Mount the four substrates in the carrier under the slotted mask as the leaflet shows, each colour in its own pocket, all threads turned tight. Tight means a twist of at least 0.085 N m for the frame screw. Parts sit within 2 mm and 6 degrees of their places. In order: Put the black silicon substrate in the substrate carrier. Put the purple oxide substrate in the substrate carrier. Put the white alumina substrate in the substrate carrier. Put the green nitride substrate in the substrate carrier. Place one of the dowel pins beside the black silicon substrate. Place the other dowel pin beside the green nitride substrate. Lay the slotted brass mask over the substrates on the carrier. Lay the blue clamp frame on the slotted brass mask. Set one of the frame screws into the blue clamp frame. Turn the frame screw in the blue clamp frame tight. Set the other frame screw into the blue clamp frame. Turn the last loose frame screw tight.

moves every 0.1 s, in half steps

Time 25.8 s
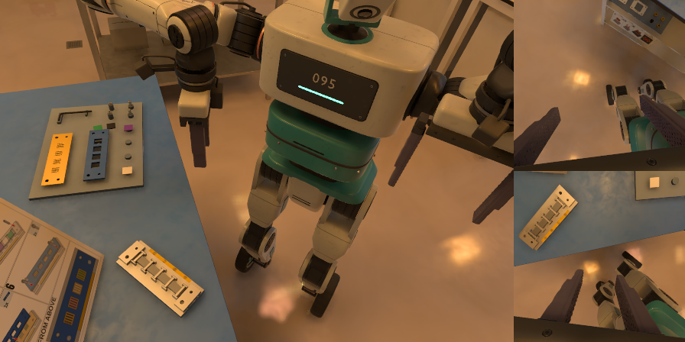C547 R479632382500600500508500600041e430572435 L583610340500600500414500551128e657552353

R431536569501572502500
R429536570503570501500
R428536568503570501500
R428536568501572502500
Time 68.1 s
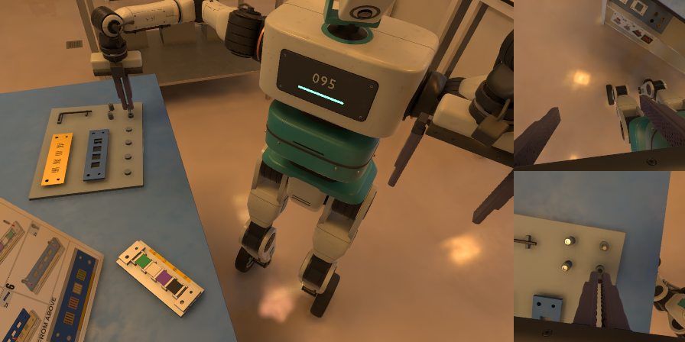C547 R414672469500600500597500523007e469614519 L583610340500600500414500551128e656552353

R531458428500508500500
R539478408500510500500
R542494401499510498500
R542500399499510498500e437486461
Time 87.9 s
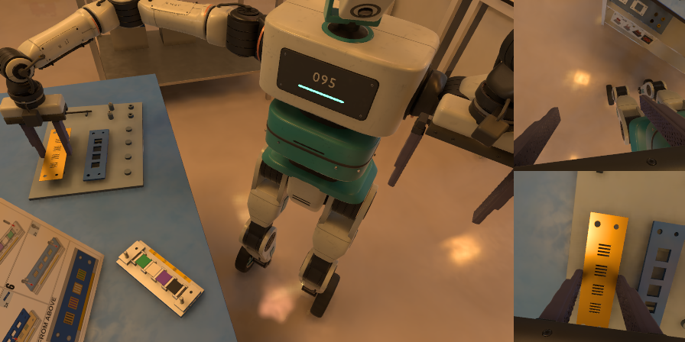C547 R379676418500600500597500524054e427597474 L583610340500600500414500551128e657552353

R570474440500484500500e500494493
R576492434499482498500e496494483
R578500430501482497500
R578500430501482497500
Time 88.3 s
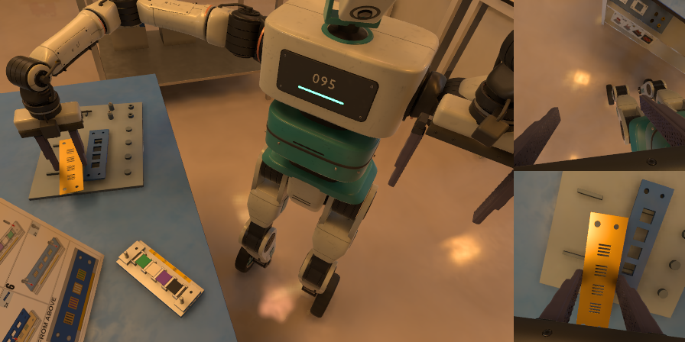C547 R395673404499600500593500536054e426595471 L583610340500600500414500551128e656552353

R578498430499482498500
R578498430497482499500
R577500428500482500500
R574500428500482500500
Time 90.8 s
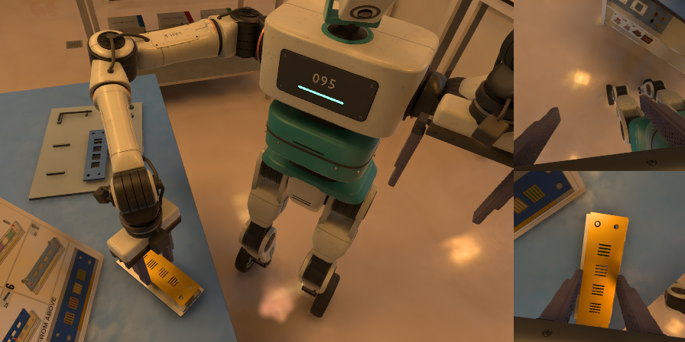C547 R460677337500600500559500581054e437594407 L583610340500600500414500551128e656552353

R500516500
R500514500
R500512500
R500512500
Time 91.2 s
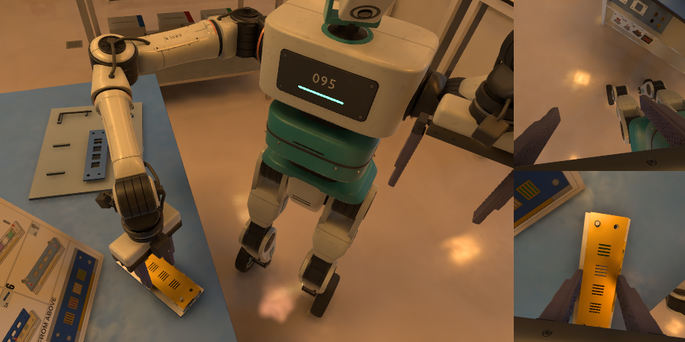C547 R460681337500600500559500581054e437596406 L583610340500600500414500551128e656552353

R500508500
R500506500
hold
hold
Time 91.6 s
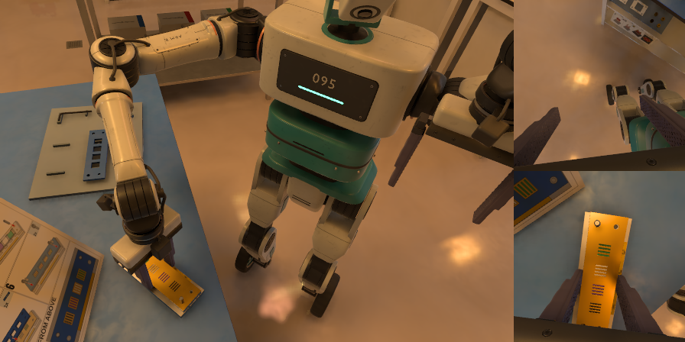C547 R460682337500600500559500581054e437597406 L583610340500600500414500551128e656552353

hold
R500500500500500500510
hold
hold
hold
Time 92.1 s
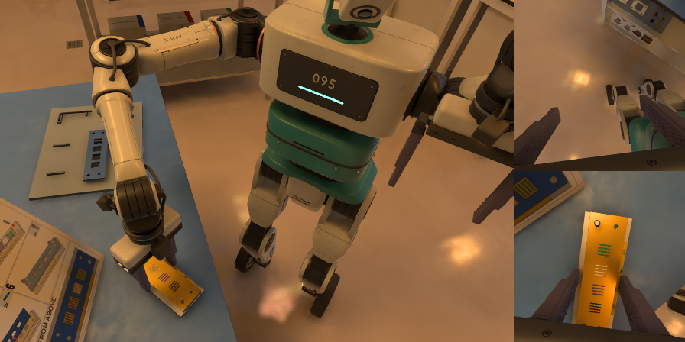C547 R460682337500600500559500581064e437597406 L583610340500600500414500551128e656552353

hold
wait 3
R499478503
R494458509500502500500
R476456533500508500500
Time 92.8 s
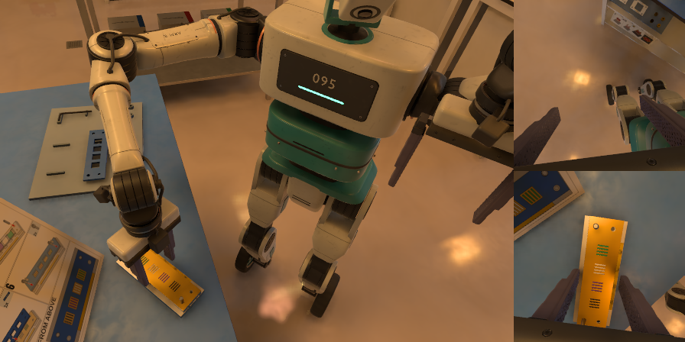C547 R459676339500600500560500580064e436594408 L583610340500600500414500551128e656552353

R459464561500514500503
R448478576500518500500
R444494584502520499500
R442500585502520499500
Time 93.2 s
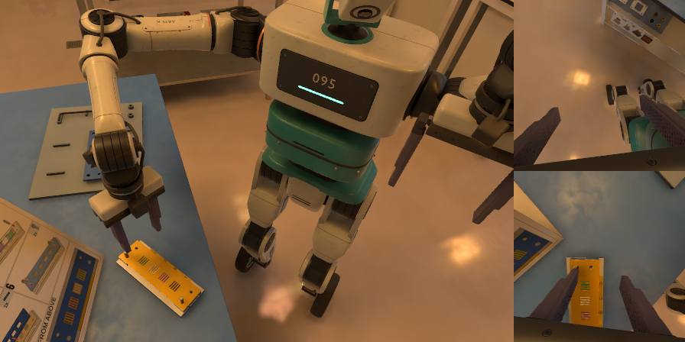C547 R447673356500600500571500571067e428592425 L583610340500600500414500551128e656552353

R444500584502520499500e475498592
R445500586502520499500e483498589
R442502585502520499500e490498592
R442502585503520501500
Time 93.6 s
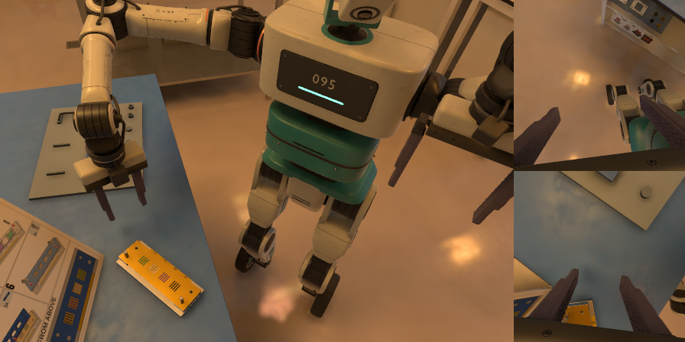C547 R435673375500600500581500559067e424592446 L583611340500600500414500551128e656552353

R444500584501520502500
R444500584500520500500
R442500585502520499500
R442500585503520501500
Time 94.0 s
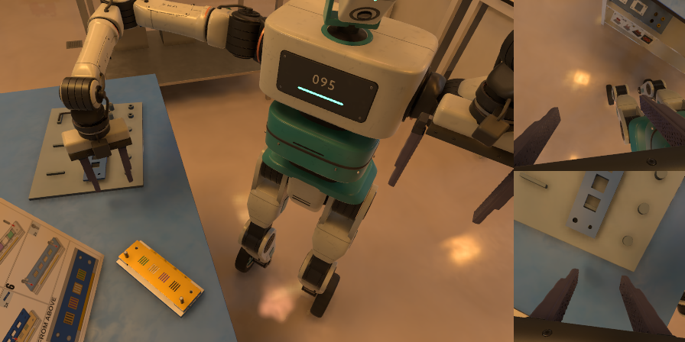C547 R422673394500600500589500546067e425595466 L583610340500600500414500551128e656553353

R444500584501520502500
R444500584500520500500
R442500585502520499500
R444502584503520501500
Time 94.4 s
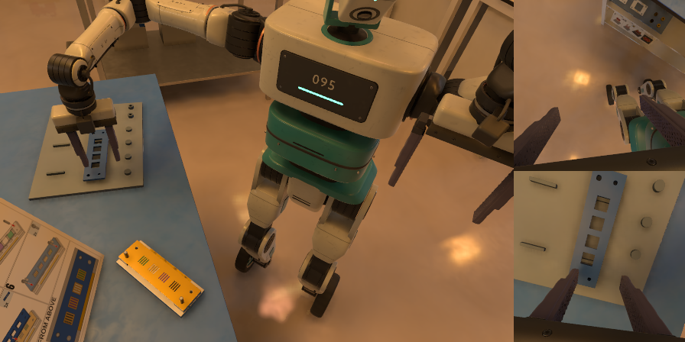C547 R409673413501600500595499532067e431598483 L583610340500600500414500551128e656553353

R447502579501518502500
R458504562500514500500
R470506545500510500500
R483508521501506502500
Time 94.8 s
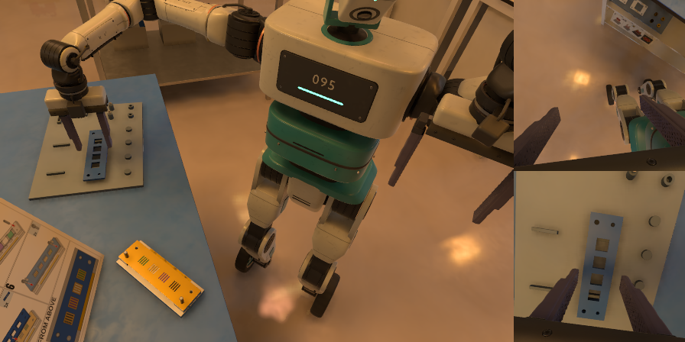C547 R401674425501600499598500522067e436600492 L583610340500600500414500551128e656553353

R495508506
R500506500
hold
hold
hold
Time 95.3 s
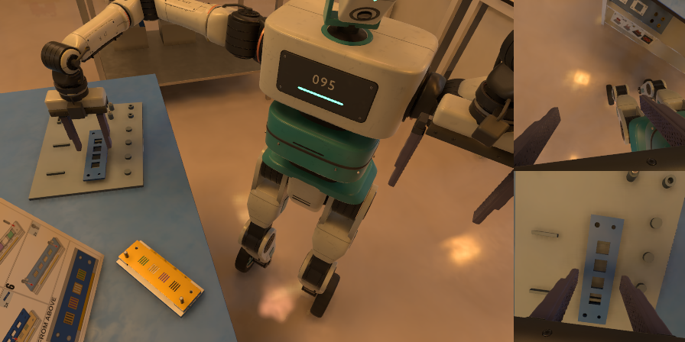C547 R401675426500600500598500522067e436600492 L583610340500600500414500551128e656552353

R500512500
R500522500
R499524498
R499522498
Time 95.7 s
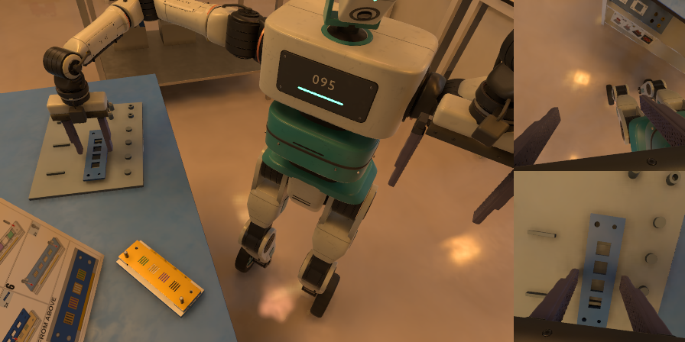C547 R401679425500600500598500522067e435600491 L583610340500600500414500551128e656552353

R500516500
R500512500
hold
R500502500
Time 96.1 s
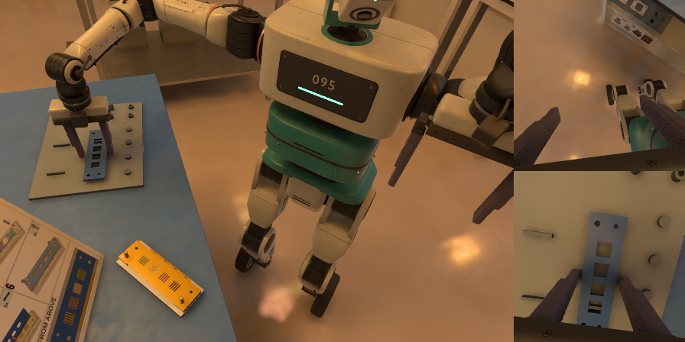C547 R401681425500600500598500522067e435600491 L583610340500600500414500551128e656552353

R500500500500500500478
hold
hold
hold
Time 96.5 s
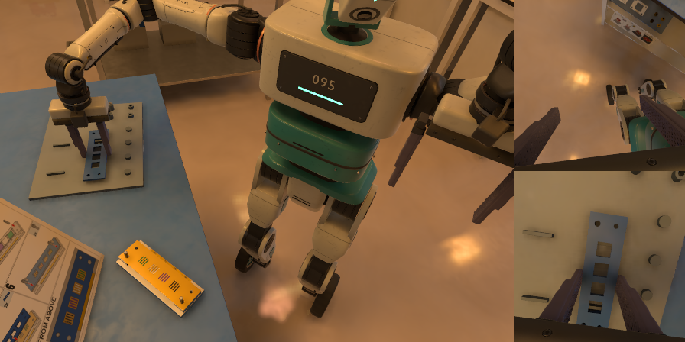C547 R401681425500600500598500522054e435600491 L583610340500600500414500551128e656552353

hold
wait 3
R502478499
R506458491500498500500
R522456465500492500500
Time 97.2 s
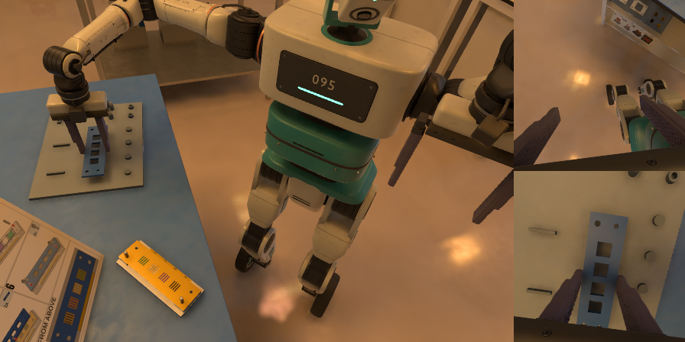C547 R402676424500600500597500523054e435600491 L583610340500600500414500551128e656552353

R542466438502484499500
R554480422502482499500
R556494416500480500500e472482441
R556498416500480500500e474480433
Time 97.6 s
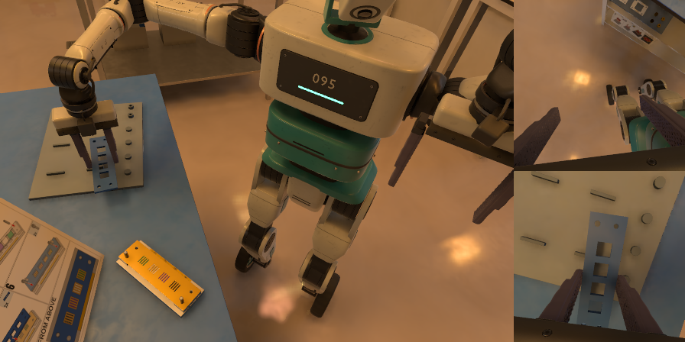C547 R414672406500600501593500537054e430598481 L583610340500600500414500551128e656552353

R558500415500480500500e476482429
R558500415499480498500e479484423
R557498413497480499500e483484417
R556498416497480499500
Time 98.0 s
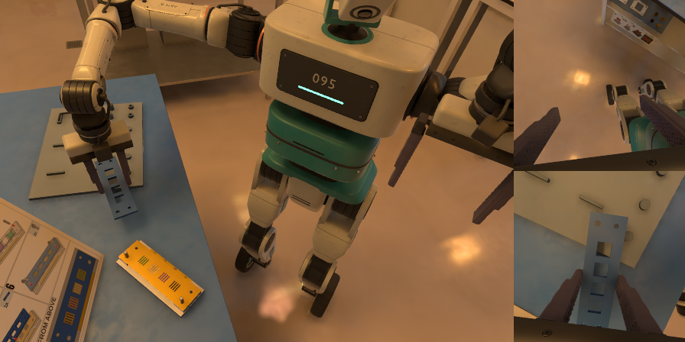C547 R426672387500600501586500551054e425594463 L583610340500600500414500551128e656552353

R556498416500480500500
R558498415500480500500
R558500415499480498500
R556500416497480499500
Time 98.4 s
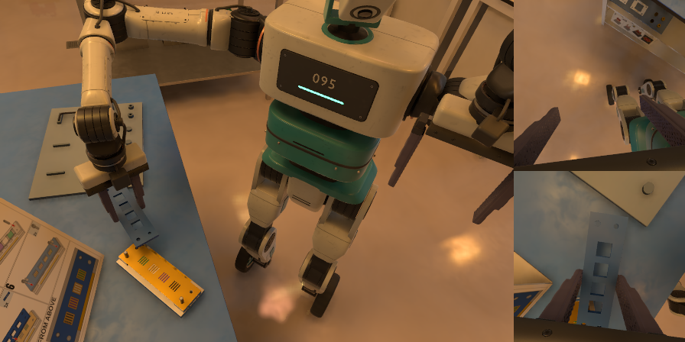C547 R439672368500600501577499563054e424592443 L583610340500600500414500551128e656552353

R556498416498480501500e518488408
R558498415498480501500
R557498413498480501500
R555500417499480498500
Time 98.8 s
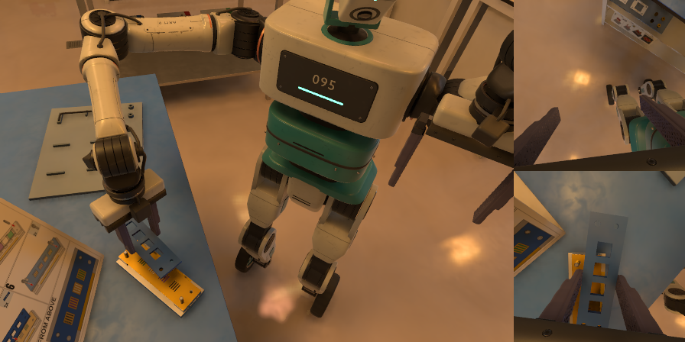C547 R452672349500600501566499575054e429591422 L583610340500600500414500551128e656552353

R552500424499482498500
R542504438498486501500
R530508455498490501500
R514508478497494499500
